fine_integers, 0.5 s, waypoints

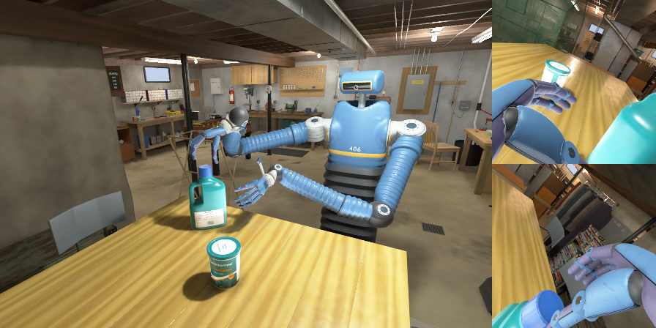R 745 -520 1291, 27 -20 -94, 75 -57 34, 86, tips 15 -10 141, 23 92 143, 6 92 142, -11 93 137. L 684 -406 1117, 56 -74 -36, -81 -59 -5, 116, tips 15 27 139, 23 -111 143, 7 -111 142, -10 -111 138. Camera 1552 155 1589, -82 -48 -30, -50 87 -3
74547,-52029,129133,25323,12537,2191,8643,1505,-954,14139,2303,9185,14252,584,9193,14205,-1064,9291,13736,68413,-40563,111750,19997,-10657,14049,11620,1495,2718,13852,2340,-11053,14266,652,-11058,14234,-1011,-11115,13756

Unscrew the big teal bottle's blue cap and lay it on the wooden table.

74486,-52076,124287,25589,12534,2023,7442,1519,-206,14271,2301,8643,14251,580,8667,14207,-1061,8563,13736,68444,-40570,111725,20001,-10660,14051,11620,1503,2730,13900,2337,-11065,14263,649,-11070,14234,-1008,-11127,13754
